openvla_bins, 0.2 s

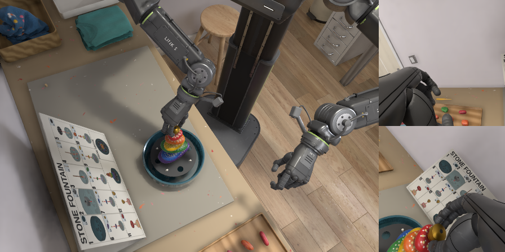R -41 9 903, -7 49 87, -73 57 -38, 24, tips 11 20 105, 20 57 105, 5 57 106, -8 35 47, -18 35 43. L 200 127 733, -56 51 65, 28 -62 73, 20, tips 13 -16 91, 14 -62 91, 5 -37 62, -9 -34 56, -18 -33 50. Base. Camera 1068, 7 -47 -88

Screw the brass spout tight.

128 128 128 132 105 84 100 128 124 128 128 131 128 128 131 128 128 127 129 128 128 128 128 128 128 128 128 128 65 128 128 128 128 128 128 128 128 128 128 128 128 128 128 128 128 128 128
